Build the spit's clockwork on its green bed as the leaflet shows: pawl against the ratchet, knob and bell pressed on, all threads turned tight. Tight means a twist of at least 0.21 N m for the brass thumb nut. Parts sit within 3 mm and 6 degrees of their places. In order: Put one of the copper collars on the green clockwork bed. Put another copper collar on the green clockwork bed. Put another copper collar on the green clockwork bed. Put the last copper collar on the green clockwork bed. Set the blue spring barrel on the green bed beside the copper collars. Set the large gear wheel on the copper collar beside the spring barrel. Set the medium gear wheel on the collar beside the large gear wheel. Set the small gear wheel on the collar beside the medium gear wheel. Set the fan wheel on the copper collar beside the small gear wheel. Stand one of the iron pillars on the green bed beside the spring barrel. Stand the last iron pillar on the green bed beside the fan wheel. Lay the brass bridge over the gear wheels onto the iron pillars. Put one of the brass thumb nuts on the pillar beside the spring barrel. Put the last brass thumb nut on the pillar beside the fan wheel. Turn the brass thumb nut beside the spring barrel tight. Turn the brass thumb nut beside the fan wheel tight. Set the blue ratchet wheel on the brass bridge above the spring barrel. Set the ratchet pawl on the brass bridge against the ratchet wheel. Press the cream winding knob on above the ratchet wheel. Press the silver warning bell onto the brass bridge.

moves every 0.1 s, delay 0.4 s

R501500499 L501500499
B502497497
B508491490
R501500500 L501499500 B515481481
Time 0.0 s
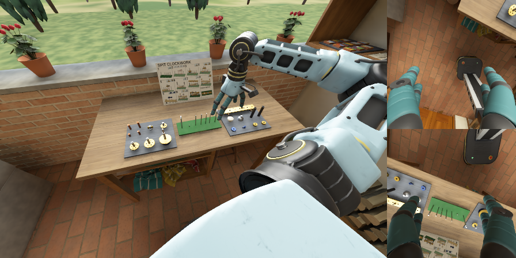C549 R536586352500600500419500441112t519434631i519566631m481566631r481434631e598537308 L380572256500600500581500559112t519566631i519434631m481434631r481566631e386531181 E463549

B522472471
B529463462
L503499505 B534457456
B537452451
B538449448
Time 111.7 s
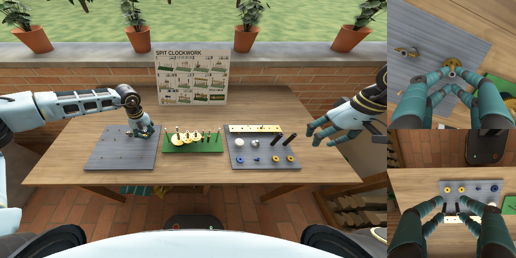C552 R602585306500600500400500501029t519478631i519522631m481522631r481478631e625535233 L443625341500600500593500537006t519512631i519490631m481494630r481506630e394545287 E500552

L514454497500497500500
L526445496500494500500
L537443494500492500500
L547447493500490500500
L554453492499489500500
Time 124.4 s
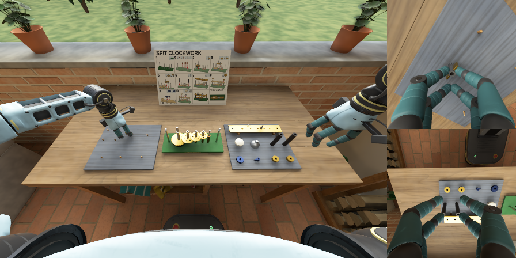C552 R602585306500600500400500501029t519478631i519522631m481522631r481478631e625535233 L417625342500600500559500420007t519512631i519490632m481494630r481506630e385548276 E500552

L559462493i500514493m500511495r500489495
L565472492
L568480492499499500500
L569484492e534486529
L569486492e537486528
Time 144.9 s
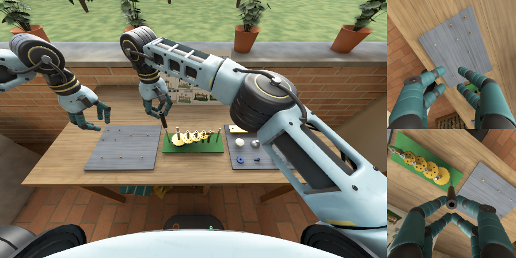C552 R468586338500600500415500447011t519487631i519514631m481506630r481494630e532541297 L417585325500600500547500588021t519519631i519482631m481481631r481518631e378537259 E500552

R503499498
hold
hold
hold
hold
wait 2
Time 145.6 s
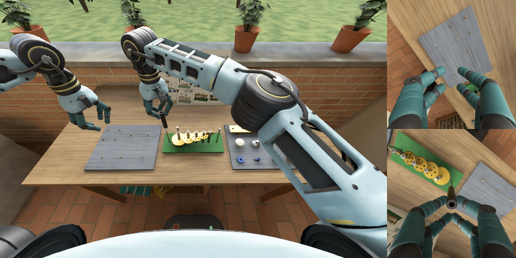C552 R469586338500600500415500447011t519487631i519514631m481506630r481494630e533541297 L417585325500600500547500588021t519519631i519482631m481481631r481518631e378537259 E500552

hold
R502500498
R501501497
R501504497
R501507497
R501509498
R501508499
R501506499
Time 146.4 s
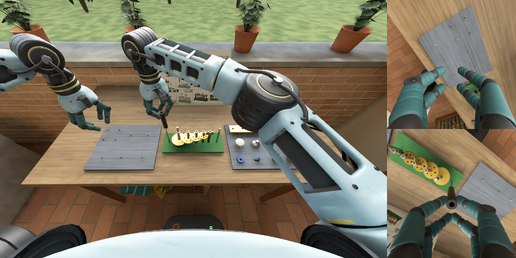C552 R469586338500600500415500447011t519487631i519514631m481506630r481494630e533541298 L417585325500600500547500588021t519519631i519482631m481481631r481518631e378537259 E500552

hold
R502501498
hold
hold
hold
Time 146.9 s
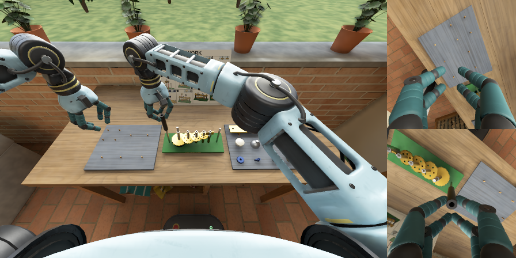C552 R469589338500600500415500447011t519487631i519514631m481506630r481494630e534543298 L417585325500600500547500588021t519519631i519482631m481481631r481518631e378537259 E500552

R501505499
R501513499
R502524499
R502532498
R503537498
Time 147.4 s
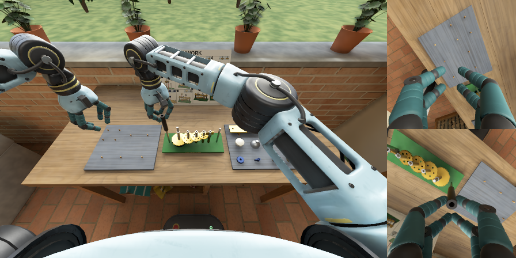C552 R469590338500600500415500447011t519487631i519514631m481506630r481494630e534543298 L417585325500600500547500588021t519519631i519482631m481481631r481518631e378537259 E500552

R503539498
R503537499
R502533498
R502525499
R501518498t500508497i500487494m500490495r500510495
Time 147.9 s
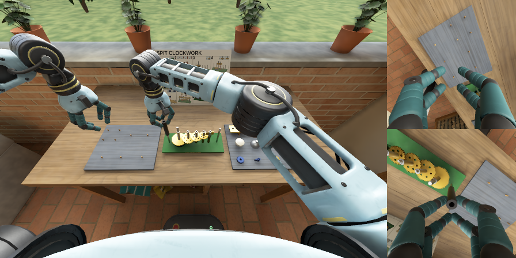C552 R469600338500600500415500447011t519487631i519514631m481506630r481494630e535548299 L417585325500600500547500588021t519519631i519482631m481481631r481518631e378537259 E500552

R501511499t500503499i500495498m500497498r500503498
Rt500499500i500501500m500501500r500499500
Rt500497500i500503500m500503500r500497500
Rt500495500i500505500m500505500r500495500 L501499499
Rt500489500i500510500m500514501r500486501
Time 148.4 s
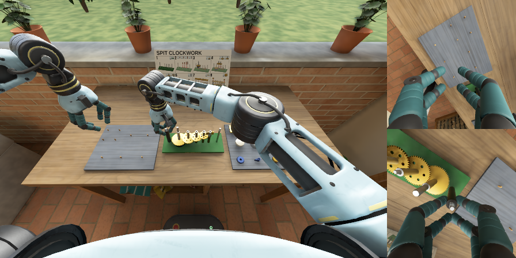C552 R469612338500600500415500447011t519487631i519514631m481506630r481494630e535554299 L417585325500600500547500588021t519519631i519482631m481481631r481518631e378537259 E500552

Rt500493500i500506500
Rt500497500i500503500m500511501r500489501
hold
hold
hold
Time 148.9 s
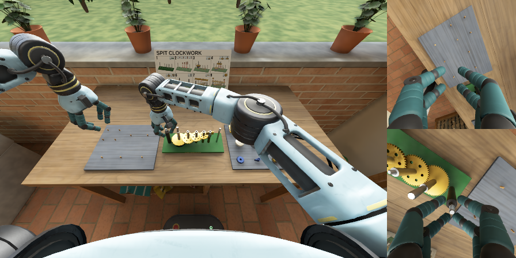C552 R469614338500600500415500447023t519481631i519520631m481512630r481488630e535555299 L417585325500600500547500588021t519519631i519482631m481481631r481518631e378537259 E500552

hold
R502500498
hold
hold
R501500499
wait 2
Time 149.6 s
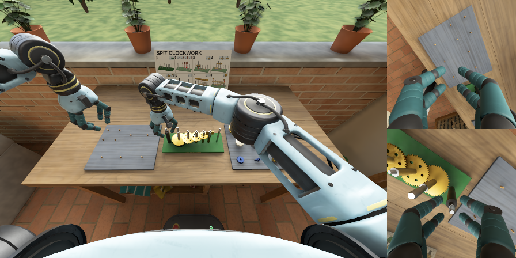C552 R469614338500600500415500447029t519478631i519523631m481522631r481478631e535555299 L417585325500600500547500588021t519519631i519482631m481481631r481518631e378537259 E500552

hold
R501493499
R502484498
R503469498
R506456498500499500500
R516452498500495500500
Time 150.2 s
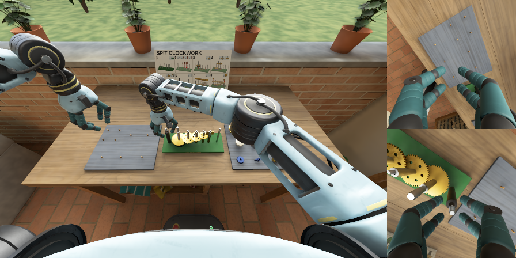C552 R469615338500600500415500447029t519478631i519523631m481522631r481478631e535555299 L417585325500600500547500588021t519519631i519482631m481481631r481518631e378537259 E500552

R529456498500491500500
R545471497500487500500
R558485497500484500500
R566496496499481500500
R569502495499480499500
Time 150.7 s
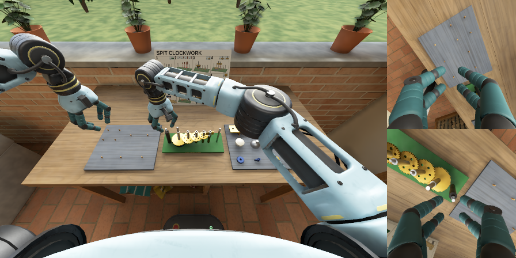C552 R470604338500600500416500446029t519478631i519523631m481522631r481478631e538549300 L417585325500600500547500588021t519519631i519482631m481481631r481518631e378537259 E500552

R570505494499480499500
R570506494499480499500
R570506495499480499500
R571507495499479499500
R571507495499479499500
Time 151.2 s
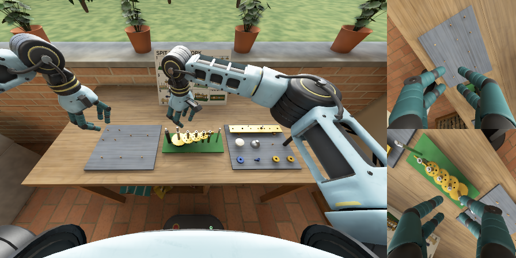C552 R492595337499600501431500428029t519478631i519523631m481522631r481478631e562546303 L417585325500600500547500588021t519519631i519482631m481481631r481518631e378537259 E500552

R571507494499479499500
R571506494499480499500
R571506494499480499500
R571506494499480499500
R571507495499480499500
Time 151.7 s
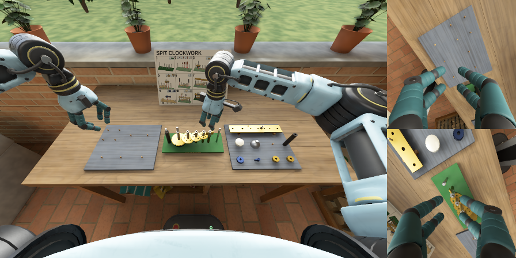C552 R521598335499600501454501411029t519478631i519523631m481522631r481478631e588548297 L417585325500600500547500588021t519519631i519482631m481481631r481518631e377537259 E500552

R571507495499480499500
R571506494500480499500
R571506494500480499500
R571506494500480499500
R571506494500479499500
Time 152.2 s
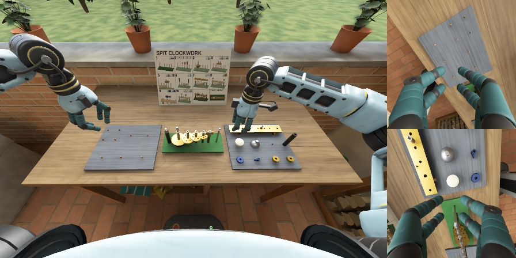C552 R546600333499600501479501402029t519478631i519523631m481522631r481478631e607550283 L417585325500600500547500588021t519519631i519482631m481481631r481518631e377537259 E500552

R571506495500480499500
R570506495500480499500
R567506495500481499500
R556506495500484499500
R542507496500488499500
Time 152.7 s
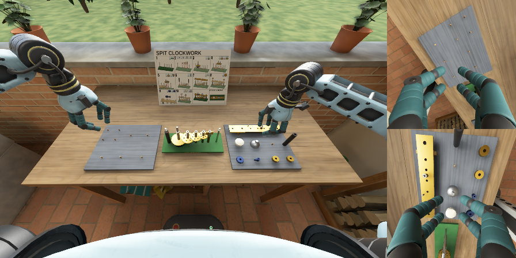C552 R578603331500600501511501401029t519478631i519523631m481522631r481478631e619551266 L417585325500600500547500588021t519519631i519482631m481481631r481518631e377537260 E500552

R525507497500493499500
R512507498
hold
R501503499
R500501499500500500500
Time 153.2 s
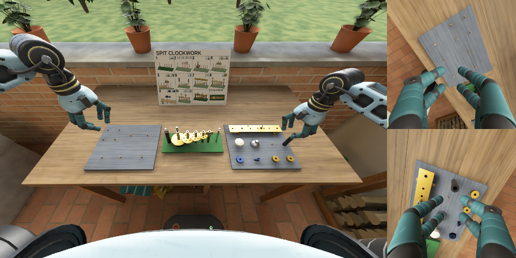C552 R603606329500600500535500406029t519478631i519523631m481522631r481478631e624552255 L417584325500600500547500588021t519519631i519482631m481481631r481518631e377537260 E500552

hold
hold
hold
hold
R498499499
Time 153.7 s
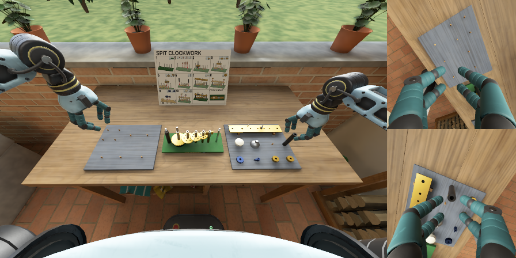C552 R607608329500600500538500407029t519478631i519523631m481522631r481478631e624552254 L417585325500600500547500588021t519519631i519482631m481481631r481518631e377537260 E500552

hold
R498499500
hold
hold
hold
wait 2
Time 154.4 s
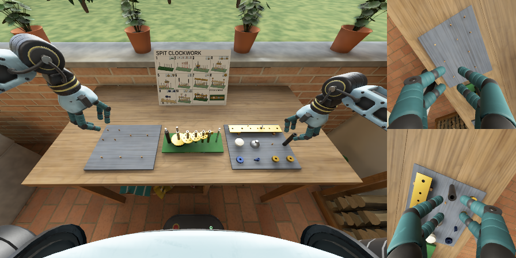C552 R606608329500600500538500407029t519478631i519523631m481522631r481478631e624552254 L417585325500600500547500588021t519519631i519482631m481481631r481518631e377537260 E500552

hold
R500506497
R500512496
R500518497
R500519498
R500515499
R500510499
R500505499
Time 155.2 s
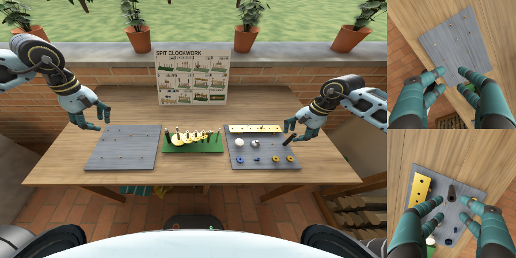C552 R606610329500600500538500407029t519478631i519523631m481522631r481478631e624552254 L417585325500600500547500588021t519519631i519482631m481481631r481518631e377537260 E500552

hold
hold
Rt500505500i500494500m500495500r500505500
hold
Rt500505500i500494500m500495500r500505500
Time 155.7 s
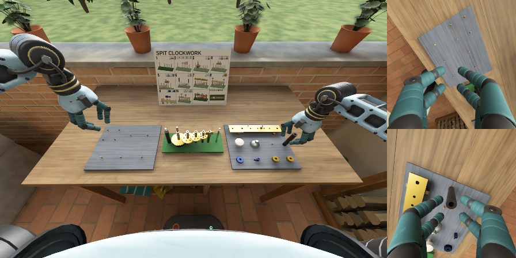C552 R606616329500600500538500407029t519478631i519523631m481522631r481478631e624553254 L417585325500600500547500588021t519519631i519482631m481481631r481518631e377537260 E500552

Rt500505500i500494500m500495500r500505500
Rt500505500i500494500m500495500r500505500
Rt500505500i500494500m500495500r500505500
Rt500499500i500499499m500495500r500505500
Rt500499500m500495500r500505500
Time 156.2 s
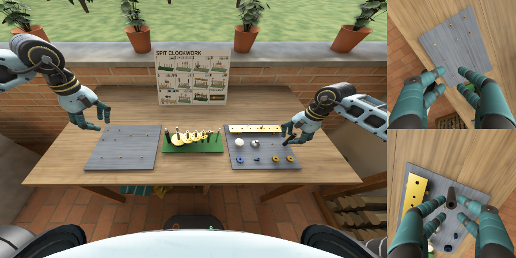C552 R606616329500600500538500407019t519482631i519518631m481518631r481482631e624553254 L417585325500600500547500588021t519519631i519482631m481481631r481518631e377537260 E500552

Rm500495500r500505500
Rm500495500r500505500
Rm500495500r500505500
Rt500503499i500497499m500497499r500503499
Rt500507498i500490497m500492496r500508496
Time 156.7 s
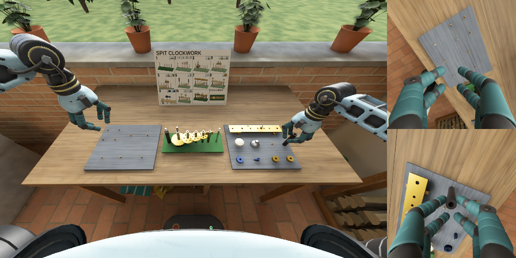C552 R606616329500600500538500407015t519484631i519515631m481511631r481489631e624553254 L417585325500600500547500588021t519519631i519482631m481481631r481518631e377537260 E500552

Rt500511496i500485494m500487493r500513493
Rt500511496i500483493m500486492r500514492
Rt500511496i500483493m500486493r500514493
Rm500486493r500514493
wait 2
R498487499500499500500
R495476498500496500500
R484472498500488500500
R470475497500479500500e498493507 Le500500500
